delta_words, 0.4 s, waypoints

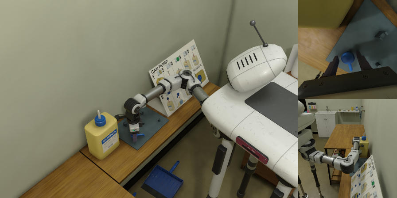R -88 1343 1127, 0 100 0, -16 0 99, 54. Base. Camera 1377, 0 69 72, 100 1 0

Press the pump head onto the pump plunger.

R down 1 close 40
